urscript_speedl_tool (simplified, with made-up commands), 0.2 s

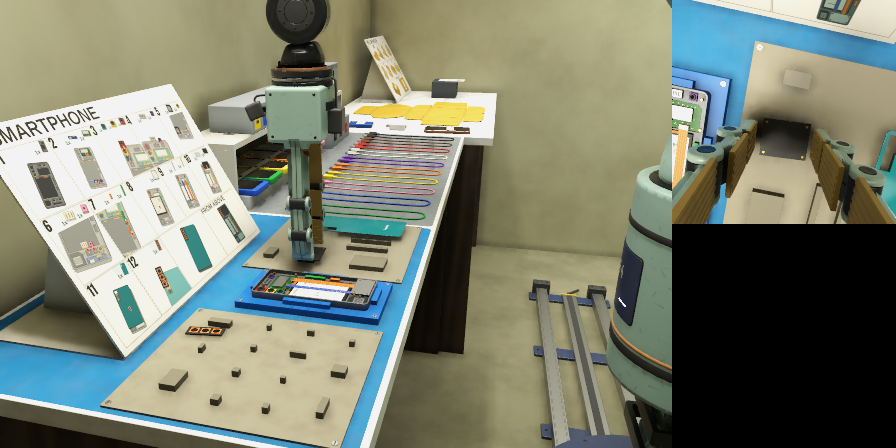R -48 339 865, 1 100 -1, 19 1 98, 60. Camera 1181, 0 35 94, 100 1 0

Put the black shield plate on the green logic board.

speedl(in_tool([0.003, 0.004, 0.009, 0.00, 0.00, 0.00]), a=5)
rq_move(168)
